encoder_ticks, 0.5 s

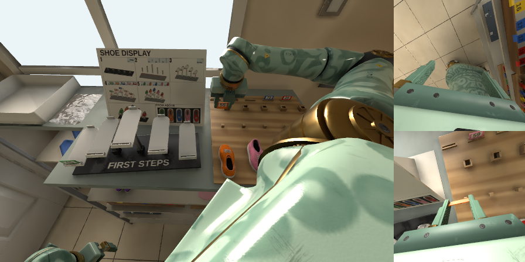R joints 116 101 -105 133 -143 107 49, 358 -464 939, 20 -20 -96, -77 -64 -3, 43. L joints 7 -3 -11 106 42 -129 56, 376 166 661, 0 0 -100, 0 -100 0, 110. Torso joints 267. Base. Head -50 49. Camera 145 -60 1299, 42 -50 -76, -76 -65 0
3363,3193,854,3563,427,3266,2610,43,2125,2011,1922,3253,2530,579,2690,110,267,0,0,2048,1483,2607

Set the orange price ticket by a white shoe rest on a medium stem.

3389,2939,884,3625,474,3359,2859,33,2125,2011,1921,3252,2530,581,2689,110,268,0,0,2048,1484,2607
